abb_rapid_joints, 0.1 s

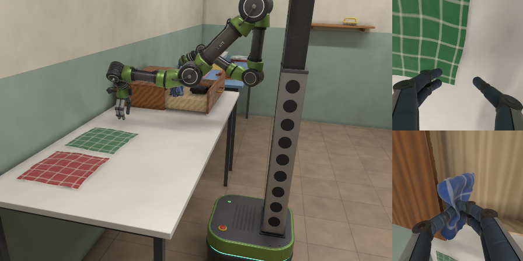R joints 16 -6 121 17 -57 163, 539 -311 173, 36 0 -93, -93 0 -36, 0, tips 0 -10 146, 12 5 147, -12 6 147. L joints 6 35 60 40 -97 88, 671 212 100, 1 0 -100, 0 -100 0, 57, tips 0 37 146, 12 -36 147, -12 -37 147. Torso joints 679. Base. Camera -18 1650 642, 20 -91 -37, -97 -23 3
T_ROB_R: MoveAbsJ [16.2,-6.0,121.5,16.9,-56.5,162.7], vmax, fine, tool0;
T_ROB_R: g_MoveTo 0.0;
T_ROB_R: Set_thumb [0.0,-9.5,145.6];
T_ROB_R: Set_index [11.5,5.0,146.6];
T_ROB_R: Set_middle [-11.5,6.2,147.1];
T_ROB_L: MoveAbsJ [6.0,34.7,60.0,40.1,-96.8,88.2], vmax, fine, tool0;
T_ROB_L: g_MoveTo 56.8;
T_ROB_L: Set_thumb [0.0,37.2,145.6];
T_ROB_L: Set_index [11.5,-36.3,146.6];
T_ROB_L: Set_middle [-11.5,-37.0,146.8];
Set_torso [679.3];
Set_base [0.0,0.0,0.0];

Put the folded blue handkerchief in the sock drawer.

T_ROB_R: MoveAbsJ [17.0,-9.3,121.6,20.6,-49.1,159.3], vmax, fine, tool0;
T_ROB_R: Set_thumb [0.0,1.3,140.9];
T_ROB_R: Set_index [11.5,-3.7,142.9];
T_ROB_R: Set_middle [-11.5,-3.3,143.0];
T_ROB_L: g_MoveTo 57.1;
T_ROB_L: Set_thumb [0.0,36.9,145.5];
T_ROB_L: Set_index [11.5,-35.8,146.5];
T_ROB_L: Set_middle [-11.5,-37.3,146.9];
Set_base [0.0,-0.1,0.0];
